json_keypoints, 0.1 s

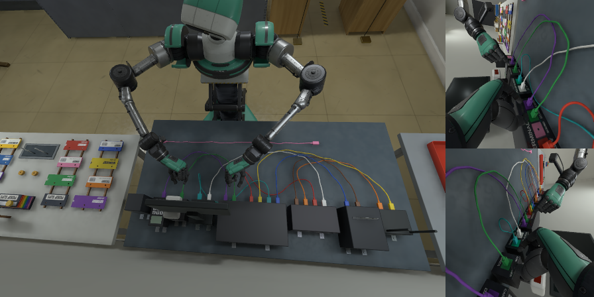R 696 -146 95, 69 1 -73, -4 100 -2, 14, tips 15 27 124, 15 67 126, 6 44 70, -10 39 65, -21 39 59. L 695 95 94, 68 -1 -73, -1 100 -2, 14, tips 15 -26 125, 15 -67 126, 7 -43 72, -10 -41 63, -21 -39 58. Base. Camera 908 132 939, -41 -11 -91, -8 99 -8
{"right": {"points": [613.5, -146.7, 182.2, 696.4, -162.7, 95.2, 695.2, -128.8, 94.4], "thumb": [14.8, 26.6, 124.1], "index": [14.9, 67.0, 125.6], "middle": [6.2, 44.0, 70.1], "ring": [-9.7, 39.3, 64.5], "little": [-21.2, 39.0, 59.0]}, "left": {"points": [613.0, 95.6, 181.9, 695.1, 111.5, 94.1, 695.3, 77.7, 94.7], "thumb": [15.1, -26.2, 124.7], "index": [15.1, -67.2, 125.7], "middle": [6.6, -42.9, 72.0], "ring": [-9.7, -41.2, 62.7], "little": [-21.3, -38.8, 57.7]}, "base": [0.0, 0.0, 0.000]}

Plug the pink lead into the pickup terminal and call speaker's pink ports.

{"right": {"points": [611.8, -146.4, 184.4, 694.4, -162.4, 97.2, 693.1, -128.4, 96.3], "thumb": [14.6, 26.4, 124.2], "index": [14.6, 66.7, 125.6], "middle": [6.2, 44.0, 72.1], "ring": [-9.7, 39.5, 65.5], "little": [-21.2, 39.0, 59.8]}, "left": {"points": [611.5, 95.2, 184.6, 693.4, 111.0, 96.6, 693.6, 77.3, 97.3], "thumb": [14.9, -26.3, 124.7], "index": [15.0, -66.7, 125.6], "middle": [6.6, -42.9, 73.7], "ring": [-9.7, -41.2, 64.7], "little": [-21.3, -38.9, 59.1]}, "base": [0.1, 0.0, 0.000]}
